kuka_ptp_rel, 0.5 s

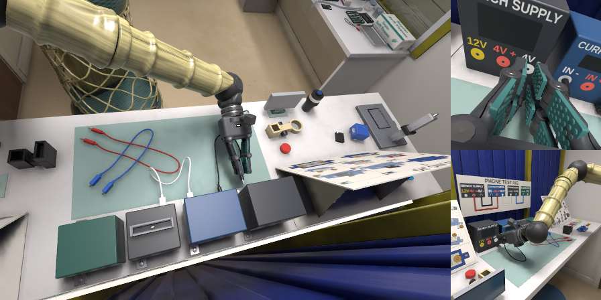R joints 105 17 50 92 -141 -83 -55, 945 -113 875, 78 -49 -39, -54 -84 -1, 10. Torso joints 570. Base. Camera 980 -389 1426, -17 45 -88, 73 65 20

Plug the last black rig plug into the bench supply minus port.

PTP_REL {A1 -0.42, A2 -0.38, A3 -0.57, A4 -0.40, A5 -0.52, A6 -0.07, A7 0.66}
GRIP(0.0)
